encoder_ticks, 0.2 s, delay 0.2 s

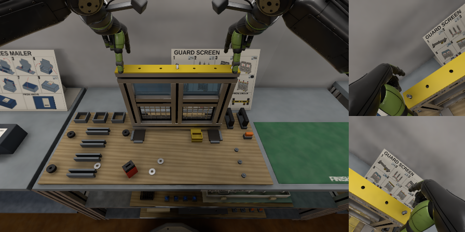R joints 93 39 -67 95 64 -92 50, 568 -176 366, 1 0 -100, 100 0 1, 72, tips 15 -12 123, 16 106 123, 6 44 74, -10 40 66, -21 39 59. L joints 110 38 -92 94 76 -79 57, 568 156 366, 0 0 -100, -100 0 0, 71, tips 15 12 123, 15 -106 124, 7 -44 75, -10 -40 66, -21 -39 59. Torso joints 460. Base. Head 0 49. Camera 103 0 626, 66 0 -75, 0 -100 0
3105,2492,1285,3128,2773,1006,2618,72,15,-12,123,16,106,123,6,44,74,-10,40,66,-21,39,59,3304,2484,1002,3117,2908,1151,2699,71,15,12,123,15,-106,124,7,-44,75,-10,-40,66,-21,-39,59,460,0,0,2048,2048,2602

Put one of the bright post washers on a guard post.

3104,2481,1287,3256,2778,953,2688,46,15,5,122,15,85,118,6,44,74,-10,40,66,-21,39,59,3276,2623,1044,3203,2951,1250,2521,47,15,-5,122,15,-88,122,7,-44,75,-10,-40,65,-21,-39,60,460,0,0,2048,2048,2601
